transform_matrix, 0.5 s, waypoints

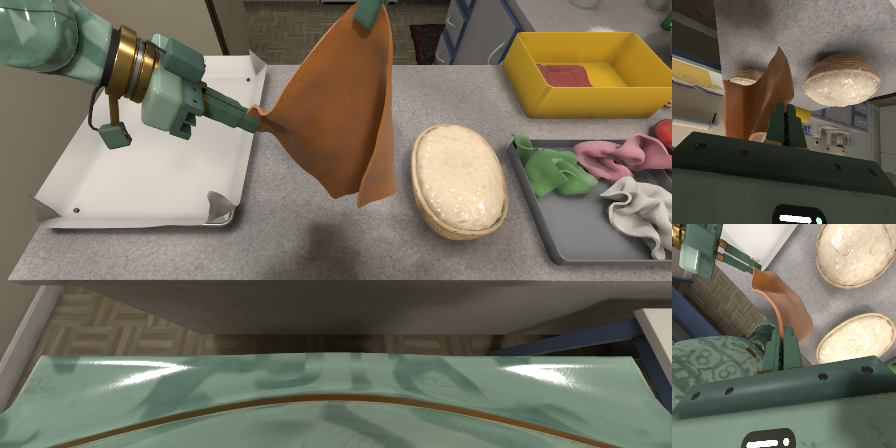R 429 -33 367, 0 33 -95, 83 -53 -18, 3. L 438 121 229, 22 -70 -68, 96 29 0, 3. Base. Head 0 60. Camera 119 0 498, 50 0 -87, 0 -100 0
right matrix: 0.557 0.830 0.003 0.429 0.784 -0.528 0.327 -0.033 0.273 -0.180 -0.945 0.367; gripper: 0.003
left matrix: -0.199 0.956 0.217 0.438 0.653 0.295 -0.697 0.121 -0.730 0.003 -0.683 0.229; gripper: 0.003
base: 0.000 0.000 0.000
head: 0.002 1.049

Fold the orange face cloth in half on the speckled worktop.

right matrix: 0.326 0.945 -0.004 0.410 0.835 -0.286 0.471 -0.049 0.444 -0.157 -0.882 0.347; gripper: 0.000
left matrix: -0.157 0.981 0.112 0.412 0.821 0.193 -0.538 0.129 -0.549 0.008 -0.836 0.252; gripper: 0.000
